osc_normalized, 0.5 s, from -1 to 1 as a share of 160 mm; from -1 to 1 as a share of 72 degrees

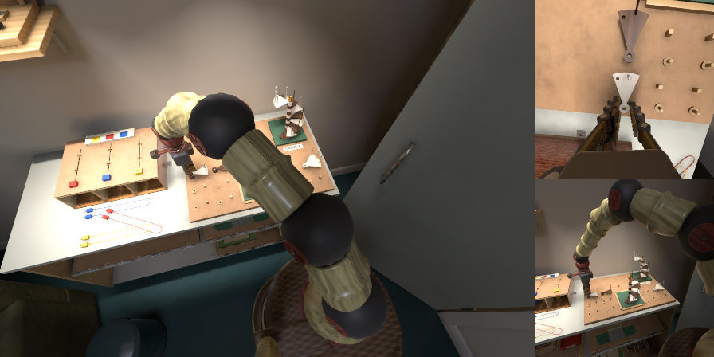R 601 396 47, 0 1 -100, -98 -20 0, 17. Camera 45 184 876, 49 -10 -86, -19 -98 1

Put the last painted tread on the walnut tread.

[-0.001, -0.011, 0.217, -0.001, -0.002, 0.007, 1.00]
